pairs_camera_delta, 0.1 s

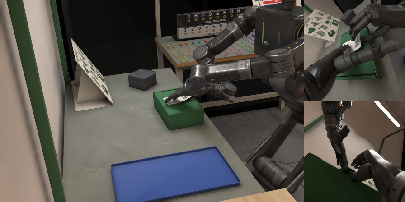R 162 -37 1625, -90 44 -6, -35 -80 -48, 16, tips 15 30 124, 21 61 125, 4 61 126, -12 61 121, -27 64 109. L 151 40 1557, 6 90 43, 58 31 -75, 96, tips 122 -3 33, 26 -141 99, 4 -154 101, -18 -146 97, -37 -121 88. Base. Camera 1646, -6 -90 -44

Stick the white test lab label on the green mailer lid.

R: position x=+0 y=+0 z=+1 grip=-2 thumb thumb_x=-1 thumb_y=+2 thumb_z=+0 index index_x=+0 index_y=+0 index_z=+0 middle middle_x=+0 middle_y=+0 middle_z=+0 ring ring_x=+0 ring_y=+0 ring_z=+0 little little_x=+0 little_y=+0 little_z=+0 | L: position x=+1 y=+2 z=+1 rotation rx=-0.7 ry=+0.3 rz=-0.6 thumb thumb_x=+0 thumb_y=+2 thumb_z=-1 index index_x=+0 index_y=+2 index_z=+2 middle middle_x=-2 middle_y=+4 middle_z=+4 ring ring_x=+0 ring_y=+1 ring_z=+1 little little_x=+0 little_y=+0 little_z=+0 | base forward=+0 left=+0 turn_left=+0.0
